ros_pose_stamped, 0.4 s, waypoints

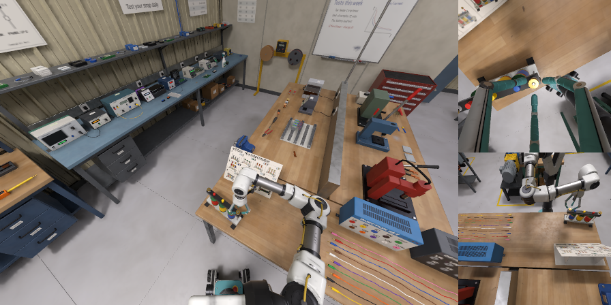R 441 -71 201, 0 0 -100, -100 2 0, 40, tips 0 -26 200, 23 13 199, -23 13 200. Base. Camera 57 -9 1137, 68 -1 -73, -2 -100 0
pose: {position: {x: 0.4410, y: -0.0713, z: 0.2008}, orientation: {x: 0.701, y: -0.713, z: 0.001, w: 0.001}}
gripper: {position: 0.0400}
thumb: {thumb_x: 0.0000, thumb_y: -0.0265, thumb_z: 0.1999}
index: {index_x: 0.0230, index_y: 0.0128, index_z: 0.1995}
middle: {middle_x: -0.0230, middle_y: 0.0129, middle_z: 0.1996}
base: {forward: 0.0000, left: 0.0000, turn_left: 0.000}

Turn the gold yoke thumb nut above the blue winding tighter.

pose: {position: {x: 0.4425, y: -0.0685, z: 0.1740}, orientation: {x: 0.700, y: -0.714, z: 0.001, w: 0.001}}
gripper: {position: 0.0398}
thumb: {thumb_x: 0.0000, thumb_y: -0.0264, thumb_z: 0.1999}
index: {index_x: 0.0228, index_y: 0.0129, index_z: 0.1995}
middle: {middle_x: -0.0232, middle_y: 0.0129, middle_z: 0.1996}
